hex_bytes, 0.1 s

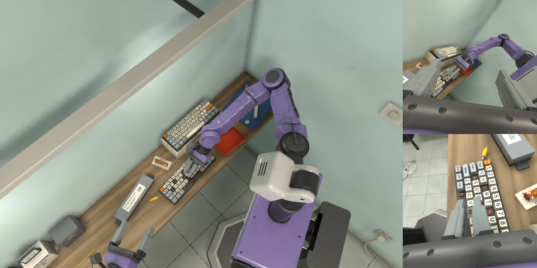R -89 1293 456, -48 69 -55, -75 0 66, 14. L -228 991 165, 34 14 93, 88 -41 -26, 94. Base. Camera 1376, -2 89 45, 100 3 0

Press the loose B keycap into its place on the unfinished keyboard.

7E27FB82A8107FD7F9E1D800800800800800800000800800800
